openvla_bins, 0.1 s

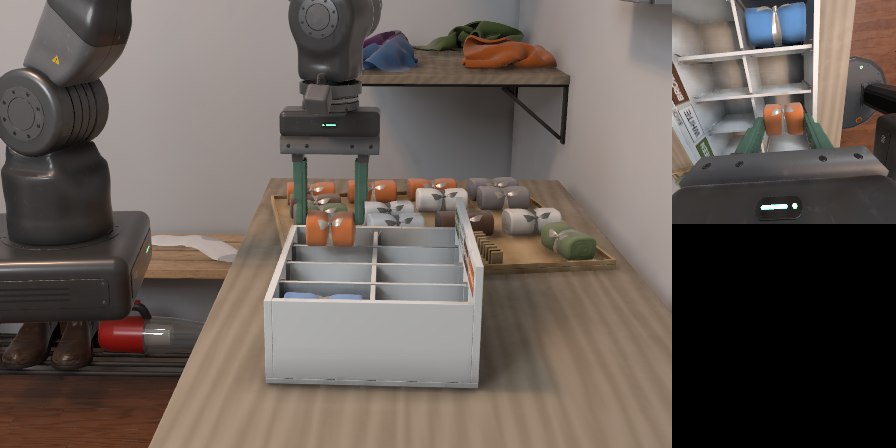R -6 -13 1050, 0 96 28, -100 -2 5, 55. Base. Camera 419, 0 -96 -28

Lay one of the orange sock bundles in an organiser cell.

128 132 129 128 128 128 108 128 128 128
